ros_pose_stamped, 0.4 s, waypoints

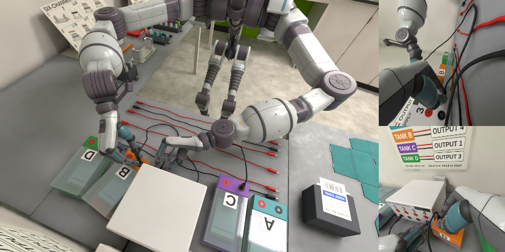R 963 -135 103, -1 57 -82, 100 0 -2, 0, tips 22 46 153, 25 71 155, 9 56 79. L 944 -60 41, 81 -26 -53, 3 91 -41, 0, tips 22 -44 152, 25 -69 154, 9 -56 78. Base. Camera 1173 101 632, -60 -17 -78, -33 94 4
right_pose: {position: {x: 0.9628, y: -0.1352, z: 0.1033}, orientation: {x: -0.676, y: -0.673, z: -0.207, w: 0.217}}
right_gripper: {position: 0.0000}
right_thumb: {thumb_x: 0.0223, thumb_y: 0.0464, thumb_z: 0.1528}
right_index: {index_x: 0.0248, index_y: 0.0712, index_z: 0.1546}
right_middle: {middle_x: 0.0089, middle_y: 0.0563, middle_z: 0.0786}
left_pose: {position: {x: 0.9443, y: -0.0595, z: 0.0413}, orientation: {x: -0.081, y: 0.871, z: -0.192, w: 0.444}}
left_gripper: {position: 0.0000}
left_thumb: {thumb_x: 0.0218, thumb_y: -0.0440, thumb_z: 0.1524}
left_index: {index_x: 0.0246, index_y: -0.0691, index_z: 0.1544}
left_middle: {middle_x: 0.0088, middle_y: -0.0557, middle_z: 0.0785}
base: {forward: 0.0000, left: 0.0000, turn_left: 0.000}

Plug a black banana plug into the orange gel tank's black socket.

right_pose: {position: {x: 0.9629, y: -0.1352, z: 0.0969}, orientation: {x: -0.677, y: -0.673, z: -0.205, w: 0.217}}
right_thumb: {thumb_x: 0.0243, thumb_y: 0.0631, thumb_z: 0.1469}
right_index: {index_x: 0.0275, index_y: 0.0538, index_z: 0.1479}
right_middle: {middle_x: 0.0089, middle_y: 0.0564, middle_z: 0.0786}
left_pose: {position: {x: 0.9462, y: -0.0593, z: 0.0403}, orientation: {x: -0.082, y: 0.871, z: -0.192, w: 0.444}}
left_thumb: {thumb_x: 0.0230, thumb_y: -0.0609, thumb_z: 0.1465}
left_index: {index_x: 0.0275, index_y: -0.0524, index_z: 0.1477}
left_middle: {middle_x: 0.0087, middle_y: -0.0554, middle_z: 0.0786}
base: {forward: 0.0002, left: 0.0000, turn_left: 0.000}
